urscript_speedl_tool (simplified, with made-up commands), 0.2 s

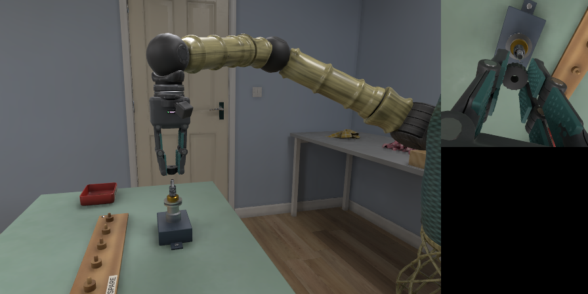R -109 157 607, -1 100 1, -96 0 -29, 24. Camera 313, 0 19 98, 100 0 0

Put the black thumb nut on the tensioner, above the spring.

speedl(in_tool([0.046, -0.001, 0.010, 0.00, 0.00, 0.00]), a=5)
rq_move(215)
